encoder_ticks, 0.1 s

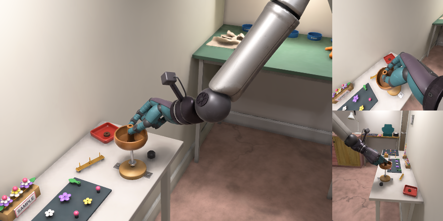R joints 13 37 23 110 61 -47 21, 654 -34 141, 77 16 -61, 21 -98 0, 4, tips 15 32 124, 16 58 126, 7 45 63, -10 43 56, -22 42 51. Torso joints 659. Camera 507 717 640, 7 -86 -51, -100 -8 0
2197,2469,2315,3296,2738,1515,2282,4,15,32,124,16,58,126,7,45,63,-10,43,56,-22,42,51,659

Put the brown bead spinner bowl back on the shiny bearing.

2196,2486,2313,3296,2719,1506,2300,0,17,49,118,19,41,119,7,45,63,-11,44,55,-22,42,51,659
